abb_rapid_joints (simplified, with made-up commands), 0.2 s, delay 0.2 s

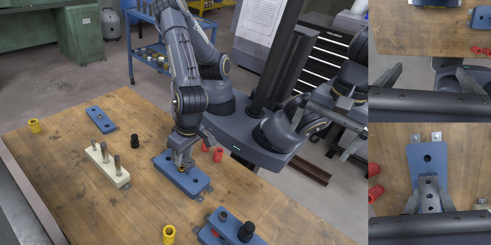R joints -12 46 28 95 -41 63 -32, 437 10 82, 1 0 -100, 100 5 1, 36. L joints -22 -14 -12 105 -23 92 10, 294 289 290, 0 0 -100, 0 -100 0, 110. Torso joints 534. Base. Camera 806 317 636, -58 -50 -64, -71 70 9
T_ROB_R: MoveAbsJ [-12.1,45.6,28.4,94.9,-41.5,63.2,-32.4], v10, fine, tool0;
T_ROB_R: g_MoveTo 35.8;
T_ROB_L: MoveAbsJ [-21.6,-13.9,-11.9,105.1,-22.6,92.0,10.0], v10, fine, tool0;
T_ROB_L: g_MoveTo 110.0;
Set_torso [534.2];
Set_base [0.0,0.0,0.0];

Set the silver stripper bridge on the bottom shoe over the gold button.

T_ROB_R: MoveAbsJ [-12.0,47.8,26.8,96.0,-43.2,59.9,-31.3], v60, fine, tool0;
T_ROB_R: g_MoveTo 25.8;
T_ROB_L: MoveAbsJ [-21.6,-13.8,-12.0,105.1,-22.6,92.0,10.0], v10, fine, tool0;
